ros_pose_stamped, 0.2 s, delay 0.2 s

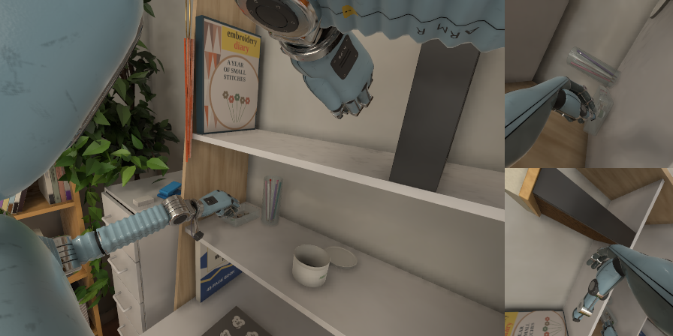R 460 9 524, 51 86 6, 79 -44 -42, 108, tips 16 23 126, 25 155 127, 7 155 127, -11 156 122, -28 156 103. L 626 388 46, 43 31 -85, -90 19 -39, 0, tips 17 -82 125, 25 -96 127, 7 -94 127, -11 -87 122, -28 -93 106. Camera 68 -189 478, 73 62 -29, 66 -75 6
right_pose: {position: {x: 0.4601, y: 0.0092, z: 0.5235}, orientation: {x: -0.657, y: -0.200, z: -0.539, w: 0.487}}
right_gripper: {position: 0.1080}
right_thumb: {thumb_x: 0.0161, thumb_y: 0.0228, thumb_z: 0.1263}
right_index: {index_x: 0.0249, index_y: 0.1553, index_z: 0.1273}
right_middle: {middle_x: 0.0065, middle_y: 0.1551, middle_z: 0.1273}
right_ring: {ring_x: -0.0114, ring_y: 0.1558, ring_z: 0.1225}
right_little: {little_x: -0.0280, little_y: 0.1559, little_z: 0.1030}
left_pose: {position: {x: 0.6262, y: 0.3882, z: 0.0457}, orientation: {x: -0.635, y: 0.721, z: -0.029, w: 0.276}}
left_gripper: {position: 0.0000}
left_thumb: {thumb_x: 0.0168, thumb_y: -0.0816, thumb_z: 0.1252}
left_index: {index_x: 0.0246, index_y: -0.0959, index_z: 0.1273}
left_middle: {middle_x: 0.0070, middle_y: -0.0940, middle_z: 0.1270}
left_ring: {ring_x: -0.0111, ring_y: -0.0870, ring_z: 0.1216}
left_little: {little_x: -0.0277, little_y: -0.0928, little_z: 0.1061}

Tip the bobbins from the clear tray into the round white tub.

right_pose: {position: {x: 0.4610, y: 0.0101, z: 0.5234}, orientation: {x: -0.657, y: -0.200, z: -0.539, w: 0.487}}
left_pose: {position: {x: 0.6269, y: 0.3889, z: 0.0449}, orientation: {x: -0.635, y: 0.721, z: -0.028, w: 0.276}}
left_thumb: {thumb_x: 0.0184, thumb_y: -0.0954, thumb_z: 0.1189}
left_index: {index_x: 0.0229, index_y: -0.0862, index_z: 0.1235}
left_middle: {middle_x: 0.0059, middle_y: -0.0843, middle_z: 0.1237}
left_ring: {ring_x: -0.0111, ring_y: -0.0869, ring_z: 0.1216}
left_little: {little_x: -0.0280, little_y: -0.0936, little_z: 0.1061}
